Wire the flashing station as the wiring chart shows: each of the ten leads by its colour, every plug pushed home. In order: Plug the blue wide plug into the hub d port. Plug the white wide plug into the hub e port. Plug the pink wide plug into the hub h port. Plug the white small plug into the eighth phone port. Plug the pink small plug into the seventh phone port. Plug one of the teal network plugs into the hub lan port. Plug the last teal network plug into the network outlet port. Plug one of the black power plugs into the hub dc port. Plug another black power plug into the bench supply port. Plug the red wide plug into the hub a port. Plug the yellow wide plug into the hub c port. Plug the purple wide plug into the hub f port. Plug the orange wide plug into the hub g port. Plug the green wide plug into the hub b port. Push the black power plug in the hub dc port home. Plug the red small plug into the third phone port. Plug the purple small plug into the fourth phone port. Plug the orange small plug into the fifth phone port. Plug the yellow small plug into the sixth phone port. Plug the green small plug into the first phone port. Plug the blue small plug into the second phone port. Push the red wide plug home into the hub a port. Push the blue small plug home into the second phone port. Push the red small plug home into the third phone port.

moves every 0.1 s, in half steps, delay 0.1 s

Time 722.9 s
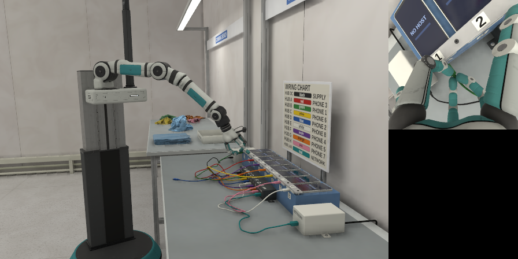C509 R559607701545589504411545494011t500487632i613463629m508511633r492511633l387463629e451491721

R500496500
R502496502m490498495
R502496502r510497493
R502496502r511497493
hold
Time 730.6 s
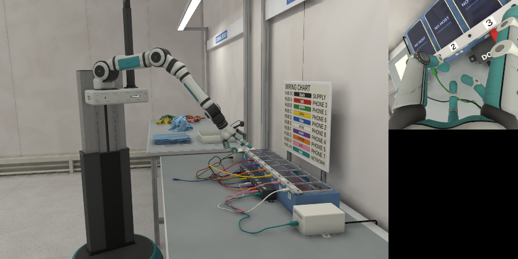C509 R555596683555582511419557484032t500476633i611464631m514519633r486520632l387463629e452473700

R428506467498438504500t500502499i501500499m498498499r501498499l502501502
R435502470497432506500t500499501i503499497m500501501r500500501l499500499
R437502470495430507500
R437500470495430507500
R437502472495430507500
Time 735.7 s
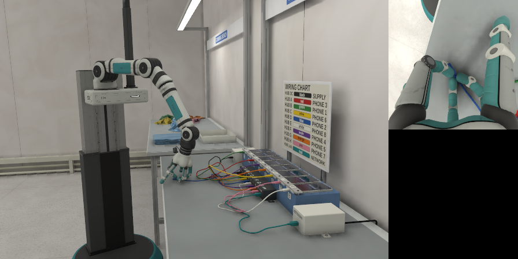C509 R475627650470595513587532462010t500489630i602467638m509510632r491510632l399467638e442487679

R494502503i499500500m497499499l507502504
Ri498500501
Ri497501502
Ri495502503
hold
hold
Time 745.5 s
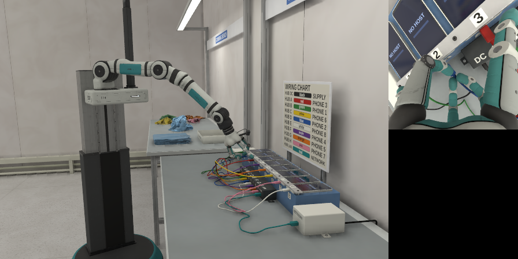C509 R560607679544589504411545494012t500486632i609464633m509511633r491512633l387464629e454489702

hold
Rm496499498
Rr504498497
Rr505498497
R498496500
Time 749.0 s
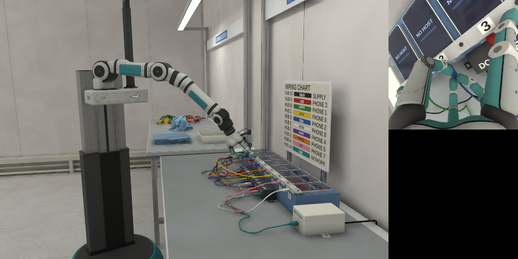C509 R564606679550587505414550491014t500486633i609465632m508513633r491512633l387464629e454492702

Rm493494494
Rm493493495
R506492501500498496500t500499500m494494495r507493493
R508490501499496492500
R510488501501494490500m494494494
R512488501501496488500
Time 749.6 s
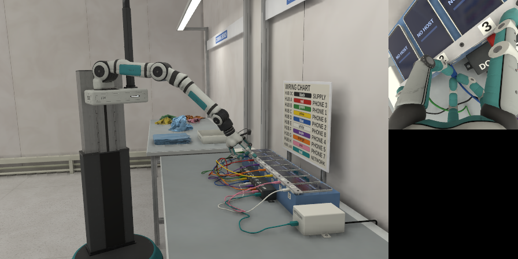C509 R564606680552585506415552490014t500485633i609465632m508512633r491512633l387464629e454491702

R510490501501498490500
R516486502501498492500
R518486504
R520488504r506492493
R520492504
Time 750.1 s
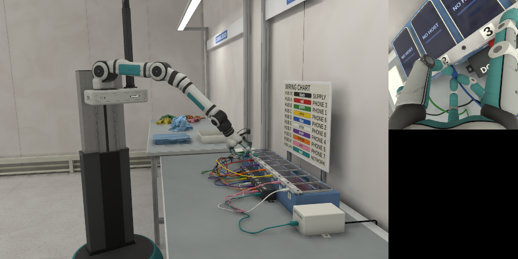C509 R565605679556583509418556489016t500485633i609465632m509514633r492514633l387464629e454492701

R518494502m493491494
R518494502m493490494r506490493
Rr506489494
Rm494490495
Rm494489495
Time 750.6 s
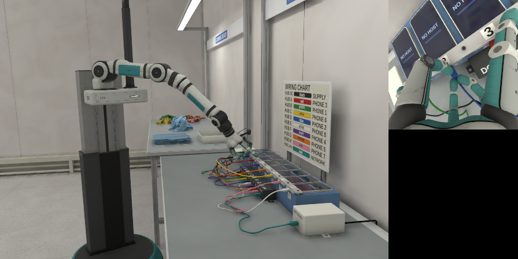C509 R565606679556583509418556489017t500485633i609465632m509515632r491514632l387464629e454493701

Rr506488494
Rm494488495
R514490503t500497500m496490495r504490494
R504494502t500493499m498494495r502494494
R496496500t500490500m502498496r499498495
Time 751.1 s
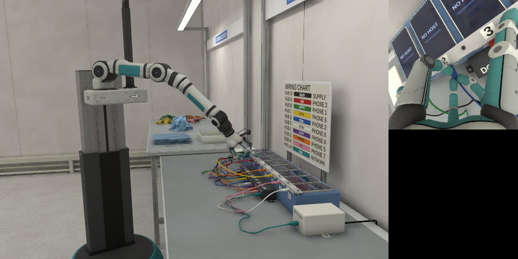C509 R565606679556583509418556489016t500485633i609465632m509514633r491513633l387464629e454493701

R496492500m503501497r498501496
R498490502t500496500m503503499r497503498
R498488502m503504500r497505501
R496486500m503504501r496507504
R494478501m502505502r497506504
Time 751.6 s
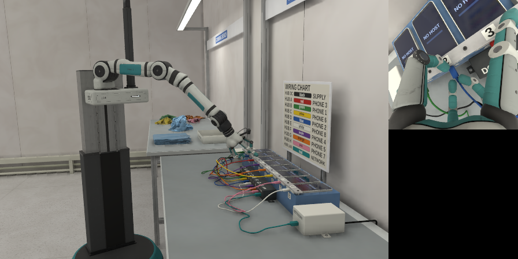C509 R565605680557582508419557488025t500475633i609465632m512515629r488514628l387464629e454490701

R492472499m502504503
R484468500
R476466498r500501501
R470468497
R472472497
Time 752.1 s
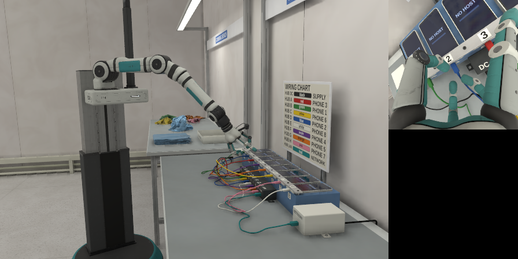C509 R563598679557582508419558488033t500475632i609465632m515520632r485520632l387464629e453481700

R482484500
hold
hold
hold
R481488494
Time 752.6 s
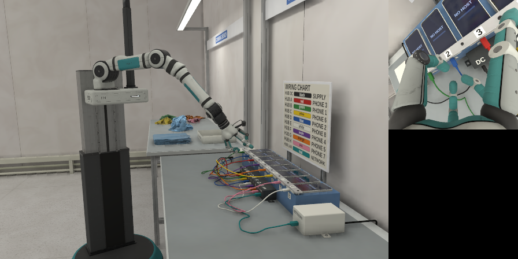C509 R559595679557582508419557488034t500475632i609465632m515520632r485520633l387464629e452475700

R466478483498498502500
R457474470498496504500
R452478459500496504500
R454484444501492506500
R455490434499490506500
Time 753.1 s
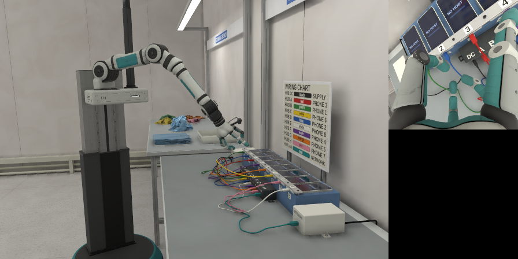C509 R551591672555583509418556486034t500475632i609465632m515520632r485520633l387464629e449467696

R457494432499490506500
R460492436499490506500
R465494447498492504500
R474496462498494504500
R486496481
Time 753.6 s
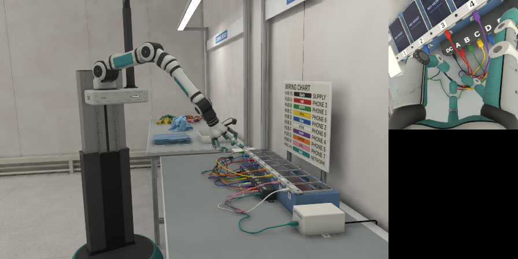C509 R540589655549586513417551478034t500475632i609465632m515520632r485520633l387464629e444467686

R493496495
hold
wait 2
R498496500
Re498506502
R496496502e496510502
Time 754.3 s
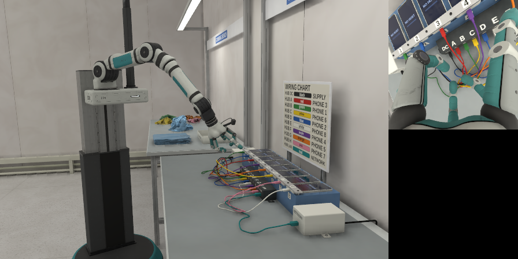C509 R539589652548587513416550477034t500475632i609465632m515520632r485520633l387464629e443467685

Re494510505
Re494512503
Re494514503
Re496514502
R498498500e496512502
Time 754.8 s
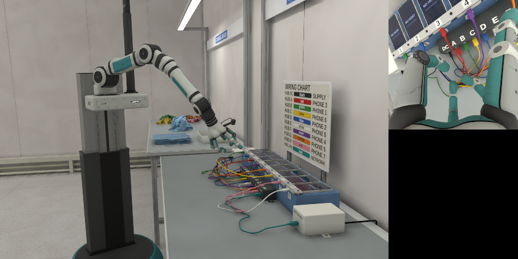C509 R539589652548587513416550477034t500475632i609465632m515520632r485520633l387464629e441469686

Re498510500
hold
hold
hold
hold
R508506499501504492500t500498500m501502500r499502500
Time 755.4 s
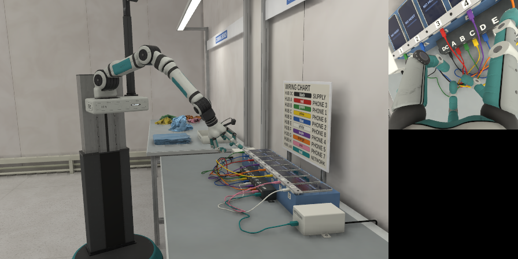C509 R539589652548587513416550477034t500475632i609465632m515520632r485520633l387464629e441471686

R522514500505508485500
R530520501504512482500
R534524501504514478500
R526528499504510478500
R518530498502508482500
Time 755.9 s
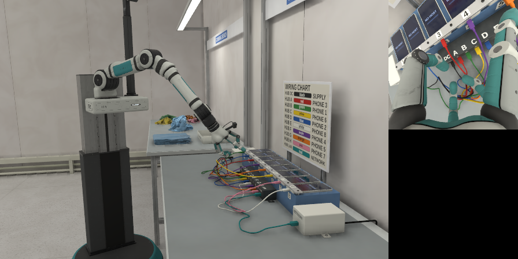C509 R546594652560579511422561485038t500473633i609465632m516521632r485522633l387464629e443477685

R512532499503506486500
R508530501503504488500
R502518500501502492500
R498504500500502496500
hold
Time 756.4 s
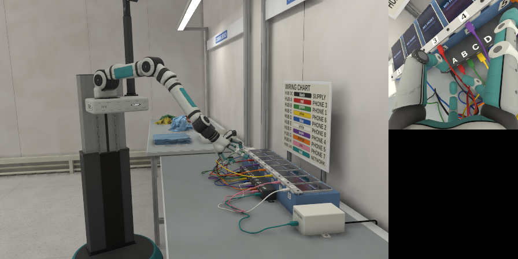C509 R550602652570571510430570490038t500473633i609465632m516522632r484522633l387464629e444486684

hold
R498510502t500502500m499499500r501498500
R500524502t500501500r500499500
R502530502t500503499i502499498m498498499r501498499l502500501
R500528502t500501500i503499497m499499500r501499500l500500499
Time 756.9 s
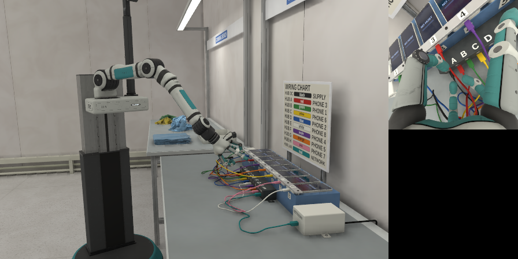C509 R551605652570571510430571491036t500474633i609465632m515521632r485521633l387464629e445488684

R498528502l499500499
R500528502t500502499i502499498m499498499r502498499l500500501
R500530502t500501500i504499497m500499500r500499500l499500500
R500528502m499499500r501499500
R498526504t500503499i501500499m498498499r502497499l503501503
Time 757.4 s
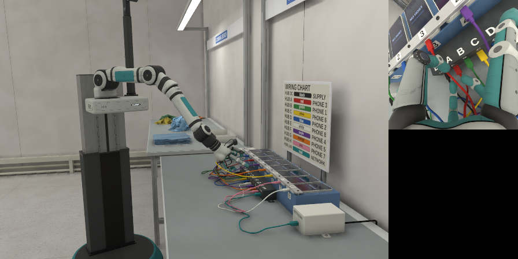C509 R552614652570571510430571491031t500476632i610464632m514519632r486519632l388464629e446497684

R498524504t500501500i502499498m500500501r500499500l500499500
R500522502t500503499i499500501m499498499r501498499l501500501
R500520502t500499501i501499499m500500501r499501501l499500498
R500510502
Ri501500499l498500498
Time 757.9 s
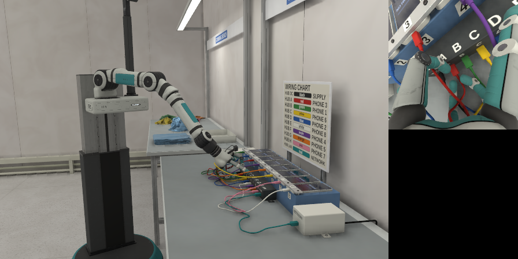C509 R552621652570571510430571491028t500478632i612464630m513518632r487518632l388463630e446505684

Rl495499495
hold
Rl495499494
Ri502499498r500502501
Rl496499495
R496498500t500501500m499499500r501500500l498500498
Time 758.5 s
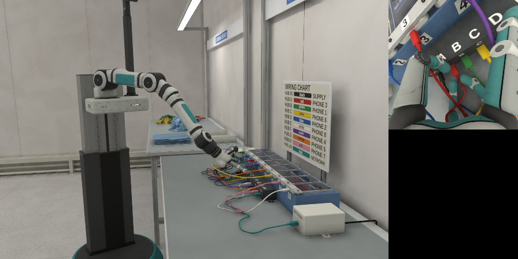C509 R552621653570571510430571491029t500477632i611464631m513518633r487518632l387463629e446505684

R494502501t500505500i501500499m497496500r503496500l499500499
R492506499
R492506499t500505500m497496500r503496500l499500499
R494504499t500505500m497496500r503496500
R496502500t500502500m499499500r501499500
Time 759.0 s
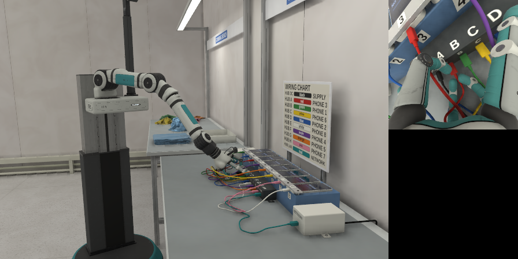C509 R552622652570571510430571491020t500482633i612464630m511515633r489514632l388464630e446506684

Rt500502499i500500499m499498499r502499499l500500499
Rt500502499i498501502m498498499r502499499l502501502
Ri497501502l503501502
R500498502i498501502l502501502
R504496504
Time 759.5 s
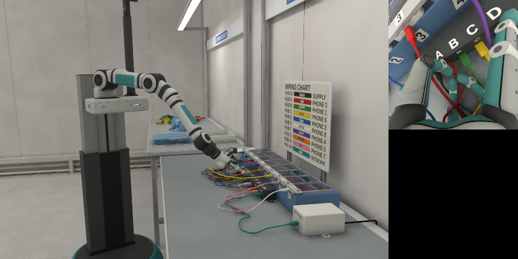C509 R551623652570571510430571491014t500486632i608465633m509512633r491512632l392465633e446506684

R508496503
R511494505r502498499
R513494505i499499501r502498499l501500500
R515492505
R517490504m498498499
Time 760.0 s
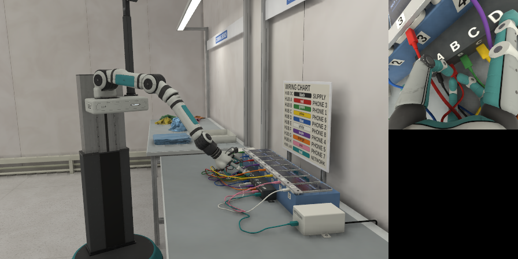C509 R553623652570571509430570491014t500486632i609465633m509512633r491513633l394466635e446508685

R521490506l504501503
R521492506
R521494506
R521496506i498501501
R521498506
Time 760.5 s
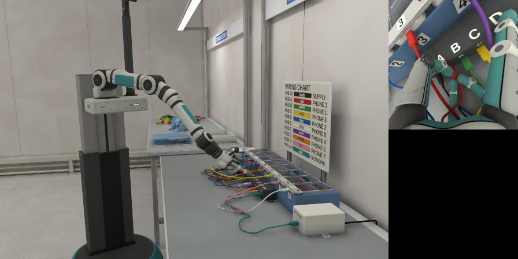C509 R553623652569571509429570491017t500486632i607464634m509515633r490515633l397467637e446509685

Ri497502502
Ri494503505
Ri495502504
hold
Ri495503504
hold
R521494510
R521492510m499495499
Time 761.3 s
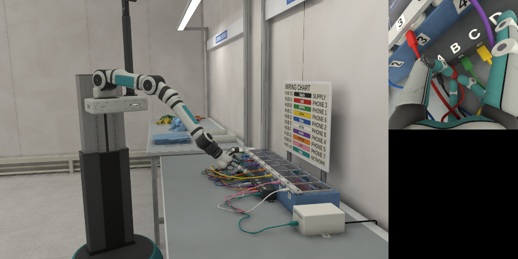C509 R553623652569571509429570491017t500486632i606464634m509515632r489516632l397467638e446509685

R521492510
R521490510
R521492510i496502503
R521496510
hold
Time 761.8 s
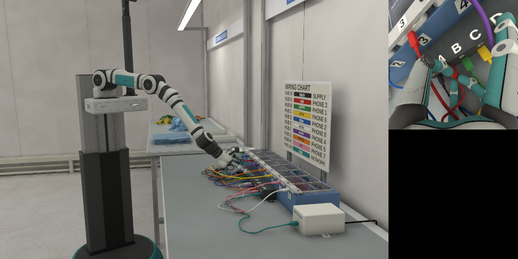C509 R553622653569571509429570491018t500486632i605465636m509516633r490516633l398467638e446508685

R523498510
hold
hold
R509498505
R496498500t500498500i499501501m499497499r501496499l498499498
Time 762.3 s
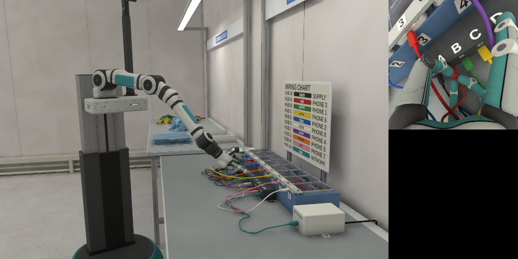C509 R554622653569571509429570490018t500486632i605465635m509516632r490516632l398467638e446509685

R494496501t500494501i503500498m502501500r498501500l493497494
R496492502t500491501i505500497m504505500r496504500l490497492
R494490503i505500496m504505500r496505500l491497492
R492490503i506499495m503504500r496505500l493498494
Rl497499497
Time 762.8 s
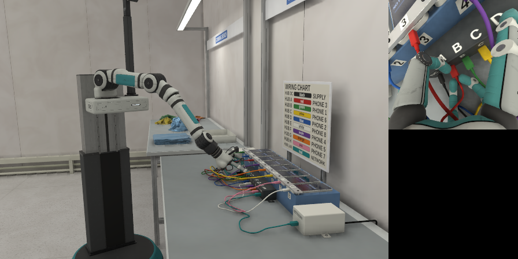C509 R553622653570571510430571490026t500478633i610464632m512517632r488517632l388464630e446506685

Rr498503501l496499496
Ri503499497l499500499
Rl501500501
Rr499501501
Ri502499498
R496494500t500498500m501501500r498503501
R496484500t500497500m502502500r497504501
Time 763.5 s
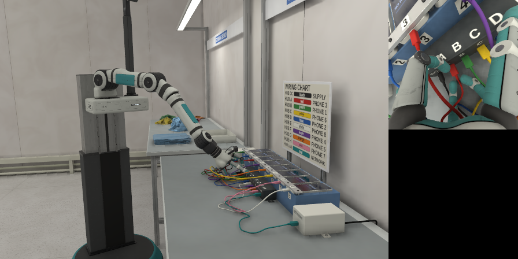C509 R552621653570571510430571491031t500477633i611464631m514519632r486520633l387463629e446505684

R496472500498500502500t500497500i501500499
R494466499498500504500r498503500
R494462499499500506500r500500499
R494462499499500508500m500501500r501498499
R494462501499500508500
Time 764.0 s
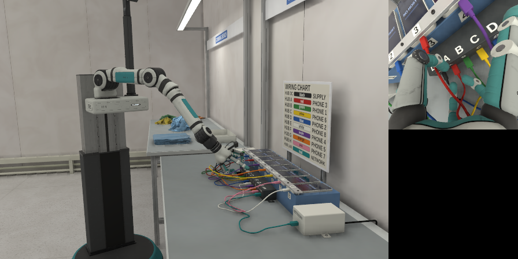C509 R552615652568573509428569490038t500474633i612464630m515521632r483524633l387463629e446498684

R496476500i502499498
hold
hold
Ri500500499
R496496502t500498500m501501500r499501500
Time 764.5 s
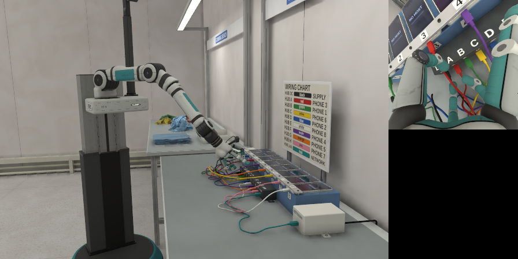C509 R552610652565575509425566490037t500474633i613463629m515522632r484522632l387463629e446493685

R494490503500500502500t500494500m503504500r497504500
R494484505t500494501m504505501r497505501
R494476505500500504500i500500501
R494468503499498506500
R494460501499498508500i500500501r499501501
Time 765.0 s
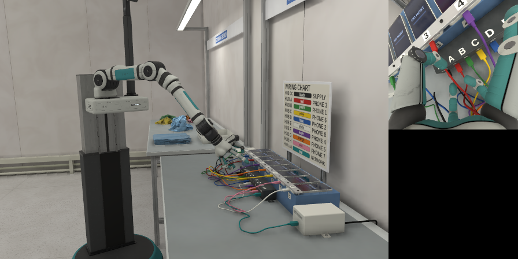C509 R551607652564577509424564490047t500468633i613464629m518526633r482526633l387463629e446490685

R490458501499500508500
R482452500499498510500
R474448501499494512500
R474450501497494510500
R478458500497494510500i501499499
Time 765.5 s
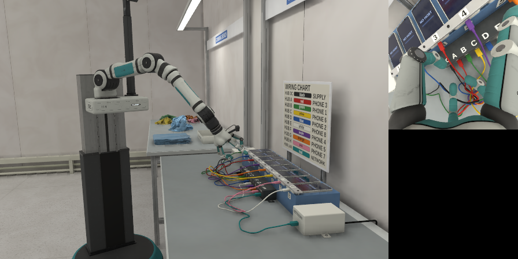C509 R548596652556582509419557487049t500467634i612464630m519526633r481526634l387463629e444479687

R486476501
hold
R496498500i501500499
hold
R498496504t500501499m499498499r501499499
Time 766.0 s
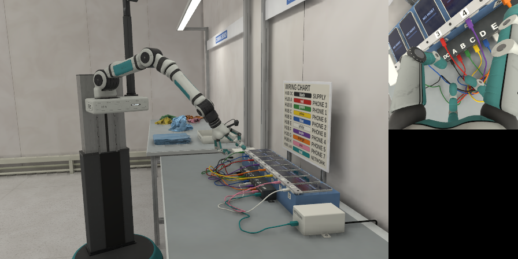C509 R545591652552585510417553484049t500467634i612463629m519526633r481526634l387463629e443474687

R504498520t500505499m497496499r503496499
R510500537502502498500
R515500553502504496500m497496500
R518502561499504494500t500501500m497497500r503496500
R524504558500504496500
